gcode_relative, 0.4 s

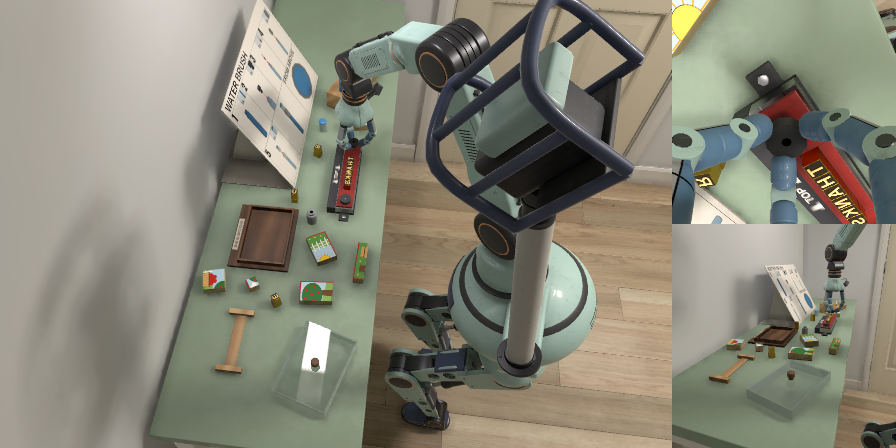R 374 -249 61, 0 0 -100, -59 81 0, 22, tips 0 -17 146, 17 10 146, -17 10 146. Base. Camera 90 792 1243, 17 -54 -82, -95 -30 0

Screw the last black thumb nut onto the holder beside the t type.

G91 G1 X0.2 Y1.4 Z-8.9 A0.0 B0.0 C0.0 S7.1
